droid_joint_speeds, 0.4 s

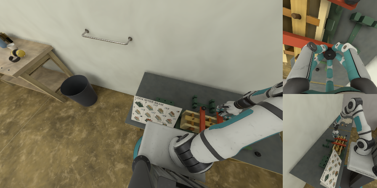R joints 42 35 108 0 38 -5, 440 -344 207, 0 0 -100, 79 -61 0, 32, tips 0 -24 147, 22 -7 147, 14 19 147, -14 19 147, -23 -8 147. Torso joints 820. Base. Camera 6 204 950, 48 15 -86, 29 -96 0

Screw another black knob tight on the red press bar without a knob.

[0.00, 0.00, 0.00, 0.01, 0.00, 1.44, 0.91, 0.000, 0.037, -0.030, -0.047, 0.016, -0.045, -0.031, -0.041, -0.044, 0.029, -0.041, -0.043, 0.048, 0.013, -0.044, 0.000, 0.000, 0.000, 0.000]
